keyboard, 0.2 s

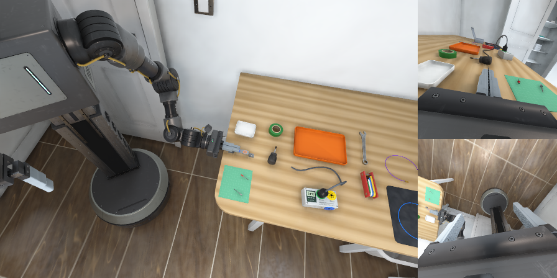R -353 403 105, 0 100 0, -92 0 -39, 110. L 121 859 434, 97 0 -26, -26 1 -97, 1. Camera 893, 0 87 49, 100 0 0

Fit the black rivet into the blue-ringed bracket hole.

L> z4
